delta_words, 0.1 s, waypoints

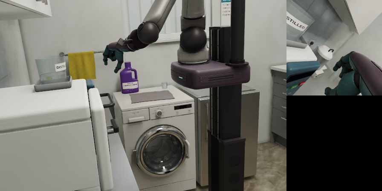R -144 163 1087, -35 87 35, -69 -49 54, 29, tips 15 17 124, 15 77 125, 6 44 75, -10 40 66, -22 39 60. Camera 564, -2 26 96, 100 7 0

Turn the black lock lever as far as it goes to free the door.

R right 8 down 11 near 2 ccw 6 tipright 5 open 1t500499500i501500500m500499501r500500500l501500500
